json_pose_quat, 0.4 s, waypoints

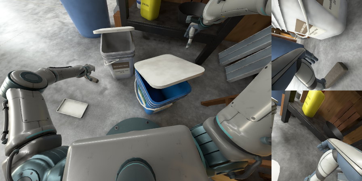R 606 -394 449, 0 1 -100, 94 -33 0, 93, tips 15 -10 122, 21 103 119, 4 105 123, -13 105 119, -28 101 98. L 707 336 128, 25 38 -89, -84 54 -1, 62, tips 15 -9 122, 21 -86 123, 4 -86 123, -12 -87 119, -28 -88 105. Camera 113 -9 798, 47 -6 -88, -13 -99 0
{"right": {"position": [0.606, -0.394, 0.449], "rotation": [0.002, -0.816, -0.578, -0.002], "gripper": 0.093, "thumb": [0.015, -0.010, 0.122], "index": [0.021, 0.103, 0.119], "middle": [0.004, 0.105, 0.123], "ring": [-0.013, 0.105, 0.119], "little": [-0.028, 0.101, 0.098]}, "left": {"position": [0.707, 0.336, 0.128], "rotation": [0.208, -0.466, 0.853, 0.109], "gripper": 0.062, "thumb": [0.015, -0.009, 0.122], "index": [0.021, -0.086, 0.123], "middle": [0.004, -0.086, 0.123], "ring": [-0.012, -0.087, 0.119], "little": [-0.028, -0.088, 0.105]}}

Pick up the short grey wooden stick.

{"right": {"position": [0.606, -0.394, 0.448]}, "left": {"position": [0.706, 0.336, 0.059], "rotation": [0.209, -0.464, 0.853, 0.113], "gripper": 0.046, "thumb": [0.015, -0.023, 0.120], "index": [0.021, -0.081, 0.123], "middle": [0.004, -0.082, 0.122], "ring": [-0.012, -0.085, 0.119], "little": [-0.028, -0.086, 0.106]}}
